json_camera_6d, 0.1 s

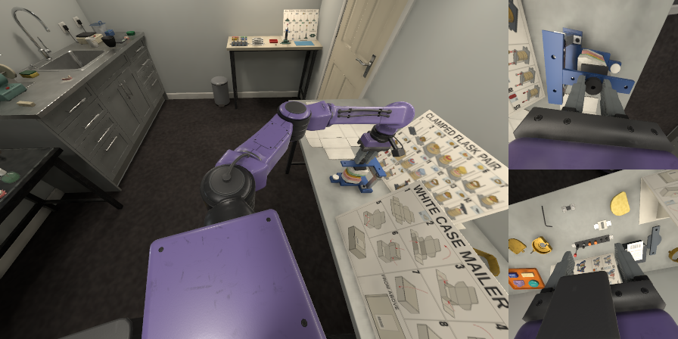R 446 484 24, 0 61 79, 2 -79 61, 73. L 441 -40 694, 0 62 79, -100 1 0, 29. Base. Head 74 52. Camera 671, 0 -62 -79
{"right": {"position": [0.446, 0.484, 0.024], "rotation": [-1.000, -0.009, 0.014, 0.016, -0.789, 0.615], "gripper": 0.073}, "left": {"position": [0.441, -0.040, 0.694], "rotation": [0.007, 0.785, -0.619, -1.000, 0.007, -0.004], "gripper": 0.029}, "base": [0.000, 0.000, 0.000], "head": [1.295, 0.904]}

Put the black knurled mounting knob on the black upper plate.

{"right": {"position": [0.446, 0.484, 0.025], "rotation": [-1.000, -0.009, 0.013, 0.015, -0.789, 0.615], "gripper": 0.073}, "left": {"position": [0.441, -0.037, 0.698], "rotation": [-0.010, 0.785, -0.620, -1.000, -0.007, 0.007], "gripper": 0.001}, "base": [0.000, 0.000, 0.000], "head": [1.294, 0.904]}
